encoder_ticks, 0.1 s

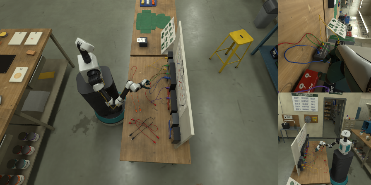R joints 14 35 128 46 -73 -62, 522 -279 191, 71 -24 -66, 31 95 -1, 19, tips 15 23 124, 15 70 126, 6 44 74, -10 40 66, -21 39 60. Torso joints 324. Base. Camera 251 -1034 1562, 10 46 -88, 96 -29 -5
2206,2441,3506,2573,1222,1340,19,15,23,124,15,70,126,6,44,74,-10,40,66,-21,39,60,324,0,0,2048

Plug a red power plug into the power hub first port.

2152,2506,3475,2531,1278,1480,19,15,23,124,15,70,125,6,44,75,-10,40,66,-21,39,60,324,0,0,2048
